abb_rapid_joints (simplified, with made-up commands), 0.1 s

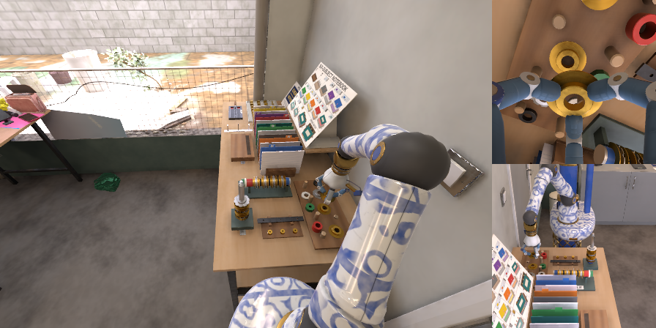R joints 36 33 14 96 -9 51 -108, 501 -208 101, 0 1 -100, 1 100 1, 30, tips 0 -23 132, 20 11 131, -20 12 131. Torso joints 505. Base. Camera 23 146 735, 73 -4 -68, -5 -100 0
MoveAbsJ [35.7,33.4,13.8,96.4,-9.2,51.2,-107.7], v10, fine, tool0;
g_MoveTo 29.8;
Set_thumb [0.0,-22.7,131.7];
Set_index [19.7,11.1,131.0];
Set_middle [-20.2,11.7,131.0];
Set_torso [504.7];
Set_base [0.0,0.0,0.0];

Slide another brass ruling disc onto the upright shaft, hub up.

MoveAbsJ [34.1,27.7,15.0,96.7,-7.8,56.5,-105.3], v300, fine, tool0;
g_MoveTo 15.2;
Set_thumb [0.0,-16.0,127.5];
Set_index [10.9,5.5,126.3];
Set_middle [-10.3,5.4,124.5];
